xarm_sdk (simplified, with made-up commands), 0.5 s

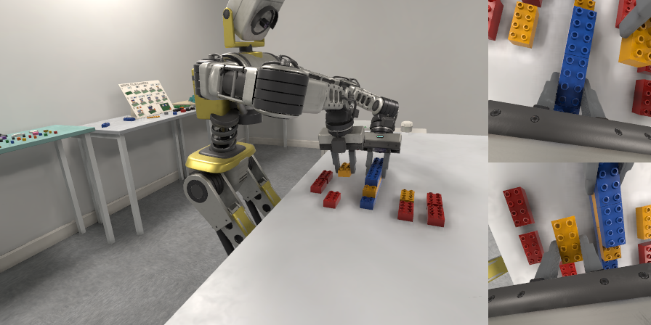R 358 -58 75, 10 26 -96, 99 -5 9, 31. L 435 19 40, -3 -54 -84, -100 6 0, 31. Base. Camera 476 -887 373, -45 84 -31, 89 45 -7
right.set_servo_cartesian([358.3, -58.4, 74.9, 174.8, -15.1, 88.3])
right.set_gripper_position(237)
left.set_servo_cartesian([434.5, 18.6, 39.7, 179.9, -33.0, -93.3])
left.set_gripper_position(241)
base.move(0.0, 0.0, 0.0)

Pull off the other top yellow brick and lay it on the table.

right.set_servo_cartesian([342.5, -68.4, 18.7, 179.9, -15.2, 87.1])
right.set_gripper_position(0)
left.set_servo_cartesian([434.7, 18.6, 39.6, 179.7, -33.1, -93.1])
left.set_gripper_position(163)
